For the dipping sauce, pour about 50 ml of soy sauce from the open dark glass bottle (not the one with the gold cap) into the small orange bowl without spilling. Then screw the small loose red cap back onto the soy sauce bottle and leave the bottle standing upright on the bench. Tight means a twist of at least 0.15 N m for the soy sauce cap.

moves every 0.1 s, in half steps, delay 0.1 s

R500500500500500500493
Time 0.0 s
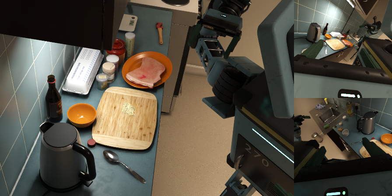C542 R562646462455549425418510556110e579685543 L575659345450508586582473550110e651715290

R491502501500502500500
R478502501499506497488
R457506502498512495500
R433512504496518494494
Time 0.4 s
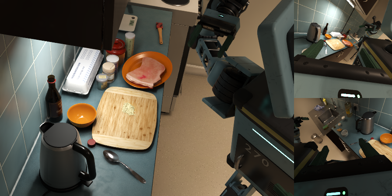C542 R558646462454549426420512559092e579685543 L575659345450508586582473550110e651715290

R411518507496522494500
R394522507494526492500
R387530509495530490500
R388534509496532492500
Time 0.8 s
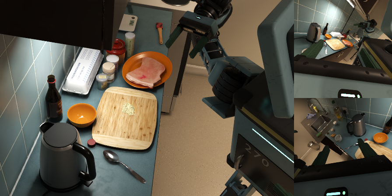C542 R538651464445550434432519571085e581687543 L575659345450508586582473550110e651715290

R390538510500532494500
R390544510500532494500
R390548510502532494500e487474502
R394552511503532497500e475474498
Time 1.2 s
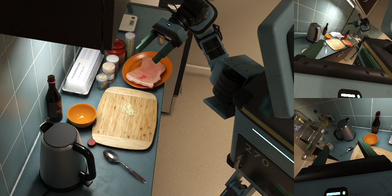C542 R513660466434554448451522585085e582682544 L575659345450508586582473550110e651715290

R398556513503530497500e473474497
R399558515505530498500e466472494
R401562516507530498500e457474491
R404566515507530498500e449478488
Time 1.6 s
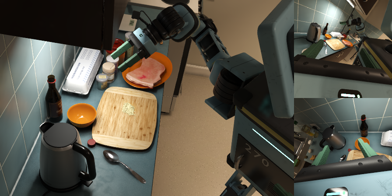C542 R491673469426558466472520594085e575677543 L575659345450508586582473550110e651715290

R405568515508530501500e442482484
R409572517512528502500e439488481
R413574518514528503500
R413576518514526503500
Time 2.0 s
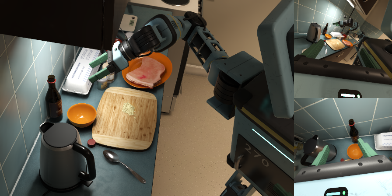C542 R471689472421560486492512599085e563673540 L575659345450508586582472550110e651715290

R420572516513524505500
R433564516513520505500
R449550512511514504500
R468532508508510503500
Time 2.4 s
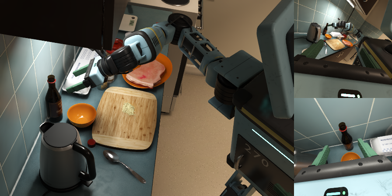C542 R455704476419558505507502600085e550673534 L575659345450508586582473550110e650715290

R482516504504506501500
R493506502
hold
hold
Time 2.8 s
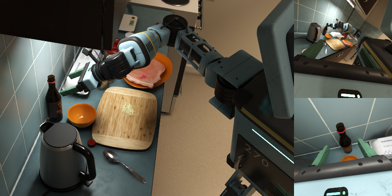C542 R452707476418557509511500599085e546674531 L575659345450508586582473550110e650715290

R496510501
R489520502
R477534505
R466548505
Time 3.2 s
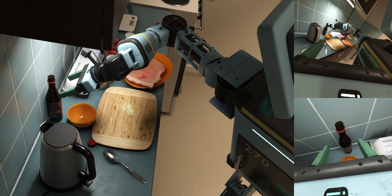C542 R450710477418557509511500599085e545674531 L575659345450508586582473550110e650715290

R460562505
R456568506
R458564504
R465554503
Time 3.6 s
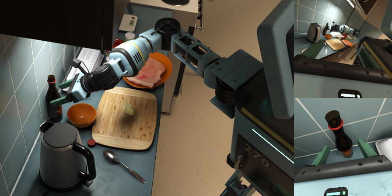C542 R441724478419557509511500599085e540676527 L575659345450508586582473550110e650715290

R474542501
R482528502
R489516502
R495508502
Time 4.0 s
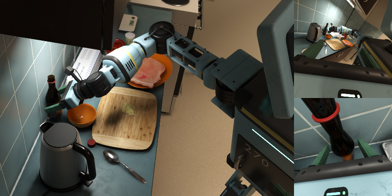C542 R436732478419557509511500599085e536678524 L575659345450508586582473550110e650715290

R497504501
hold
hold
R501500498500500500460
R500500500499500502460
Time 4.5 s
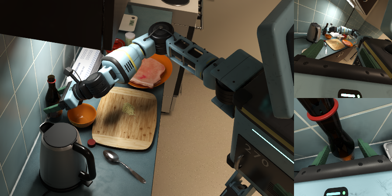C542 R435733479418557509511500599085e535678523 L575659345450508586582473550110e650715290

R500500500500500500460
R502500501500500500460
R501500498500500500490
R500500500500500500490
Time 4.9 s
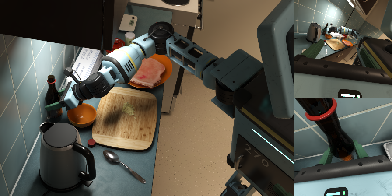C542 R435733479418557509511500599058e535678523 L575659345450508586582473550110e650715290

R500500500498500499490
hold
hold
hold
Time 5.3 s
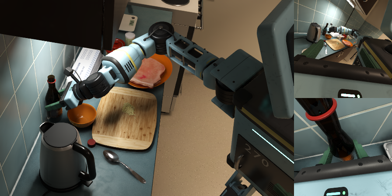C542 R435733479418557509511500599058e535678523 L575659345450508586582473550110e650715290

hold
R502488501
R506476502
R509458505
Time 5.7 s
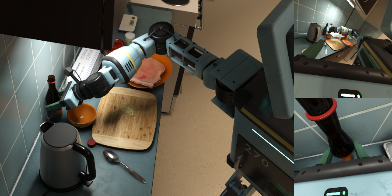C542 R436733479419558509511500599058e535678523 L575659345450508586582472550110e650715290

R513448507
R511442506
R511446506
R509458503
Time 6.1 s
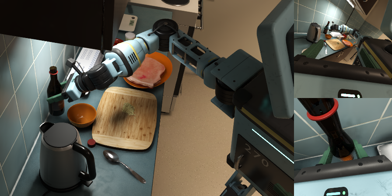C542 R438723480419557509511500599058e539676526 L575659345450508586582473550110e650715290

R505468504
R502482501
hold
hold
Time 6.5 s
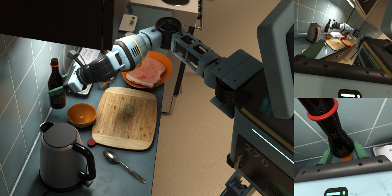C542 R439716481419557509511501599058e540675528 L575659345450508586582473550110e650715290

R506496500500498500500
R513492498497494497500
R524488498492488493500e524498517
R533486497489482490500e534498523
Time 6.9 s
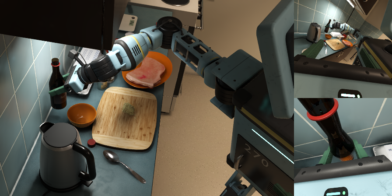C542 R440716480419558506509501600058e542674528 L575659345450508586582472550110e650715290

R541484493488478487500
R547486493486476485500
R547488493484474484500
R547490493485474482500
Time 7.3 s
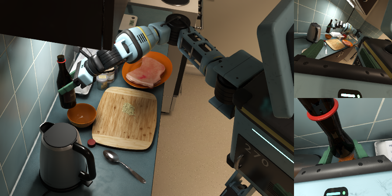C542 R448713479426566489494511599058e550673534 L575659345450508586582473550110e650715290

R547494493486476480500
R545498493486476478500
R544502494486476478500
R546504495487476476500
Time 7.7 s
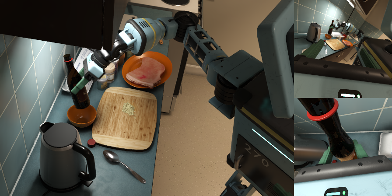C542 R458712478440574469479523595058e557671537 L575659345450508586582473550110e650715290

R546508495487476476500
R546510495490478475500
R546514497492478476500
R547516498492476474500
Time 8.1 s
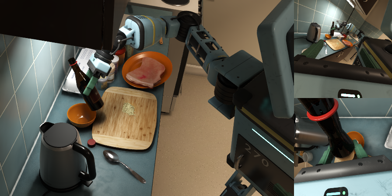C542 R468714477461579453469536588058e559672538 L575659345450508586582473550110e650715290

R547520498492476474500
R545522499492478474500
R545524499495478473500
R547526500497478473500
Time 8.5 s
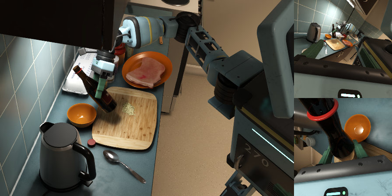C542 R478718477485581444462548579058e558673538 L575659345450508586582473550110e650715290

R544528501499478474500e480508491
R544530501499480472500e478508490
R544532501499480472500e476508489
R543534505501480473500
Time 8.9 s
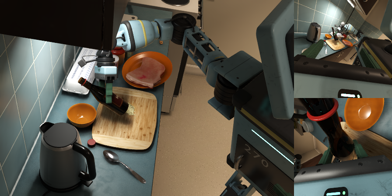C542 R488725477511581442461557572058e554674536 L575659345450508586582472550110e650715290

R539534503500480475500
R533530503501484479500
R523520502501488485500
R515512501501492490500
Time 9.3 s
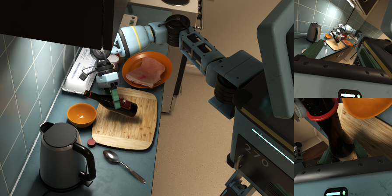C542 R497733478534577446462564567058e549675533 L575659345450508586582472550110e650715290

R508504501
hold
hold
hold
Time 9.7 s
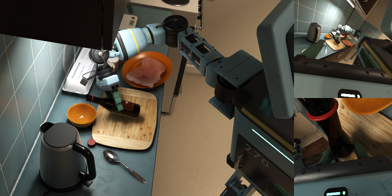C542 R499735478539576448463565566058e548675533 L575659345450508586582473550110e650715290

hold
hold
R500498500499500496500
R502500501501500492500
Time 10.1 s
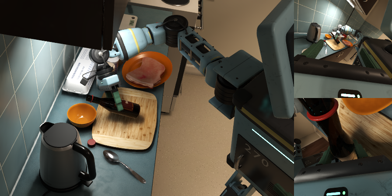C542 R499735478539576448463565566058e548675533 L575659345450508586582473550110e650715290

R504506499503500486500
R506508500503500480500
R506508500502500477500
R506506502502498475500
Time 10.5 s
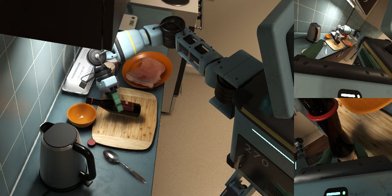C542 R499736478545573448468567567058e545676531 L575659345450508586582473550110e650715290

R504504501504498478500
R503498499503500480500
R504492499503500484500
R504490501503500486500
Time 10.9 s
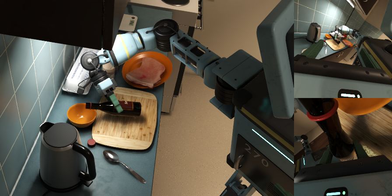C542 R501737478558564450481570568058e539677527 L575659345450508586582473550110e650715290

R499490502501500490500
R500490500501498492500
R500492500500500494500
R500494500499500496500
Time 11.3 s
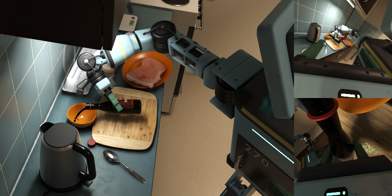C542 R501736478562561451486571569058e537678525 L575659345450508586582473550110e650715290

hold
R500498500501500498500
hold
hold
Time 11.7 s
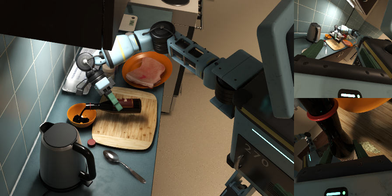C542 R501735478564559451488571570058e537678525 L575659345450508586582473550110e650715290

hold
hold
hold
hold
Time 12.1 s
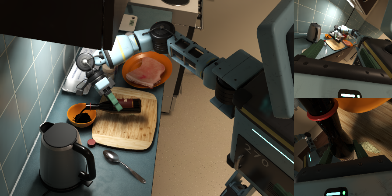C542 R501735478564559451488571570058e536678524 L575659345450508586582473550110e650715290

hold
hold
hold
R500500500499500502500
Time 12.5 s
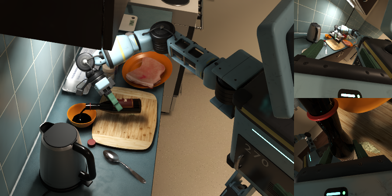C542 R501735478564559451488571570058e536678524 L575659345450508586582473550110e650715290

R502502501499500504500
R502504501500500506500
R500504500499500510500
R500504500497500516500
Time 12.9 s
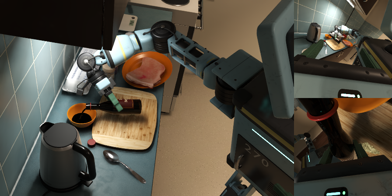C542 R501736478563560451486571569058e537678525 L575659345450508586582473550110e650715290

R498502499496500522500
R496496499497502527500
R494488500496504530500
R489480502495506532500
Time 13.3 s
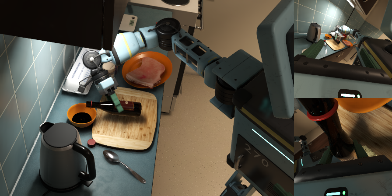C542 R500737478552569449474569568058e542676529 L575659345450508586582473550110e650715290

R483476505496510530500e544496526
R479474505497518527500
R476474508500522525500
R475474510500524525500
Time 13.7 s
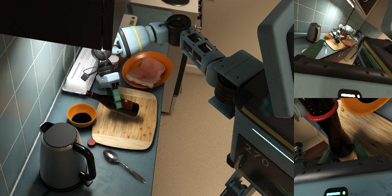C542 R497732479530577444464563568058e552674535 L575659345450508586582473550110e651715290

R475474510500526525500
R474476512502528524500
R474476512504528525500
R474478514505526523500
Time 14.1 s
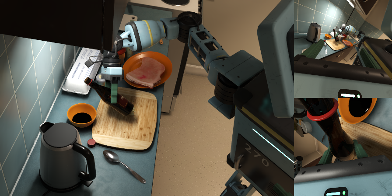C542 R491727481502581442466556576058e562672539 L575659345450508586582473550110e651715290

R474478514505526523500
R474480514507526524500
R475482517508526524500e533492508
R477484517509528522500e528492506
